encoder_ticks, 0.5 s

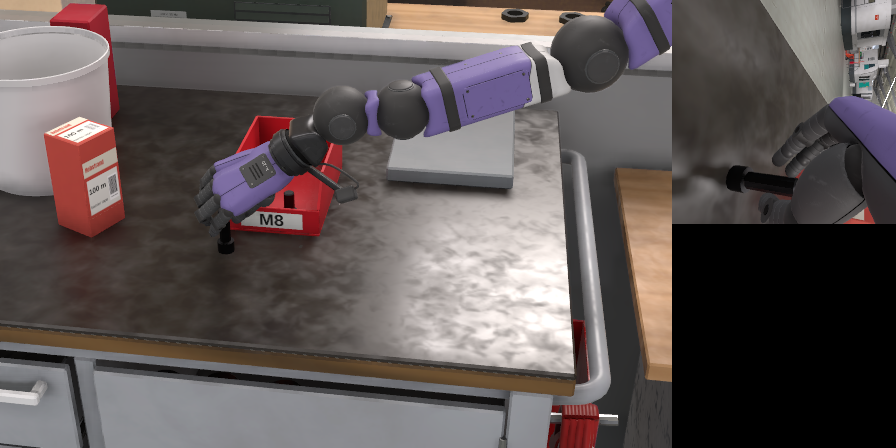R joints -18 49 35 9 -33 -52, 764 194 1016, 47 -42 -78, 66 75 0, 26, tips 15 27 122, 21 69 123, 4 68 123, -12 65 120, -28 65 107. Torso joints 422. Base. Camera 416 1378 1735, 14 -85 -51, -99 -16 -1
1840,2611,2450,2150,1670,1452,26,15,27,122,21,69,123,4,68,123,-12,65,120,-28,65,107,422,0,0,2048

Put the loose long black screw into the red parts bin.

1842,2618,2433,2146,1680,1454,11,15,36,122,21,62,123,4,60,123,-12,53,120,-28,59,107,422,0,0,2048
